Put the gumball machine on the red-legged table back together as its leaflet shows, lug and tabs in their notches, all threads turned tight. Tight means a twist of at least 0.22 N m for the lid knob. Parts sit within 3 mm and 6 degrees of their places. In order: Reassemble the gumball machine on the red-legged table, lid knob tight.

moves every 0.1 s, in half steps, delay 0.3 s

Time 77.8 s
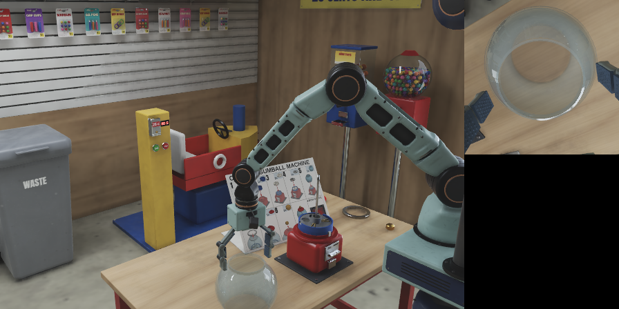C519 R511676535500600500411500455136e569542515

hold
hold
hold
hold
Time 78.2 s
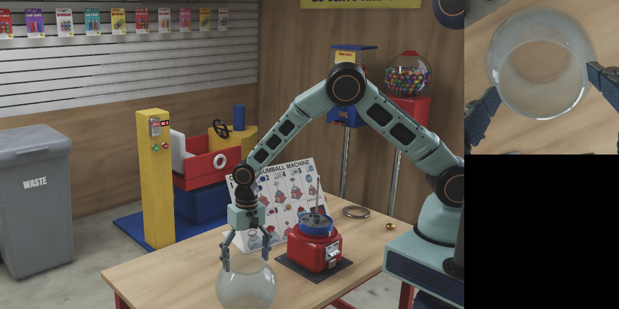C519 R511675535500600500411500455109e569542515

hold
R500482500
R500458500
R500428500
R500408500
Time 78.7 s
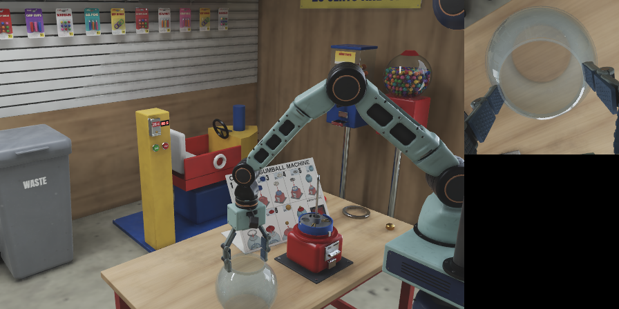C519 R511675535501600500411501455109e569542515

R500398500
R500396500
R500394500
R500396500
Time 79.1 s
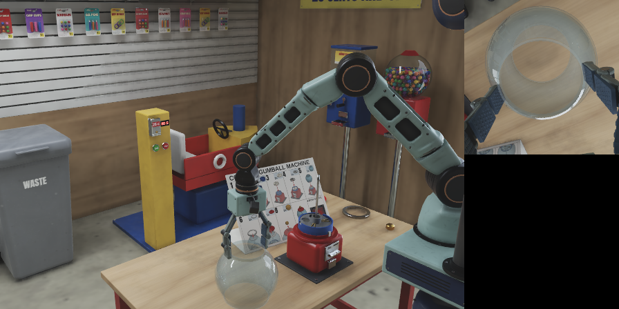C519 R511659535500600500411500455109e578533513

R498394501
R500394500
R500394500
R500392500
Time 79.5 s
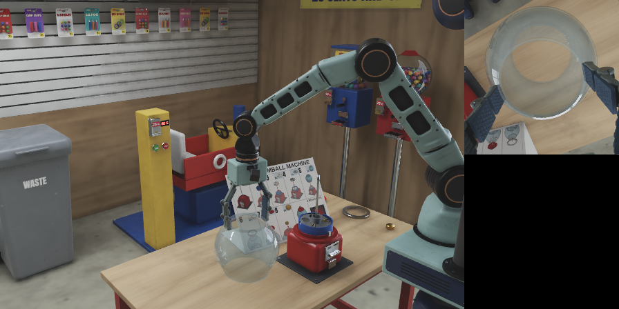C519 R511639535500600500411500455109e585527512

R501392502
R501396502
R500396500
R500394500
